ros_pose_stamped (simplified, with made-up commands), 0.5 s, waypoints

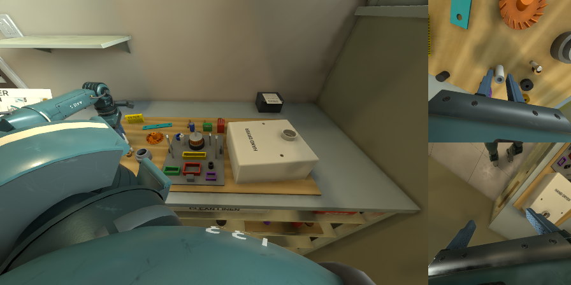R 392 -142 434, 0 0 -100, 0 100 0, 110. L 182 708 61, 0 1 -100, -49 -87 -1, 29. Base. Head 42 43. Camera 91 55 485, 54 49 -68, 67 -74 0
right_pose: {position: {x: 0.3916, y: -0.1416, z: 0.4341}, orientation: {x: 0.000, y: 1.000, z: 0.001, w: 0.000}}
right_gripper: {position: 0.1100}
left_pose: {position: {x: 0.1822, y: 0.7078, z: 0.0611}, orientation: {x: -0.967, y: 0.254, z: 0.002, w: 0.004}}
left_gripper: {position: 0.0293}
base: {forward: 0.0000, left: 0.0000, turn_left: 0.000}
head: {pan: 0.731, tilt: 0.750}

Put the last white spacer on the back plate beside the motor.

right_pose: {position: {x: 0.3915, y: -0.1416, z: 0.4341}, orientation: {x: 0.000, y: 1.000, z: 0.001, w: 0.000}}
left_pose: {position: {x: 0.1860, y: 0.7037, z: 0.0701}, orientation: {x: -0.967, y: 0.254, z: 0.001, w: 0.004}}
left_gripper: {position: 0.0113}
base: {forward: -0.0003, left: 0.0000, turn_left: 0.000}
head: {pan: 0.730, tilt: 0.749}
